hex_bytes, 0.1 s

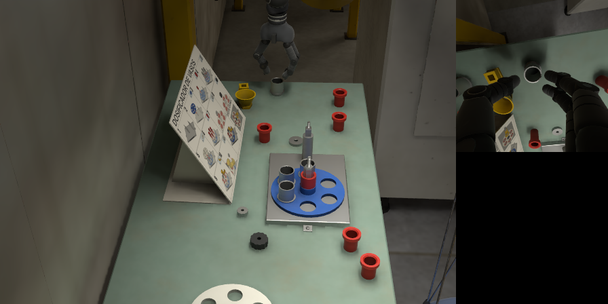R 128 1097 1916, 0 100 -1, 96 0 -29, 45, tips 0 -35 177, 15 33 178, -15 32 178. Base. Camera 2009, -2 60 80, 100 3 0

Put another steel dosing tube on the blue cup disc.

801801813800800800B43800800800800800800800800800800800800
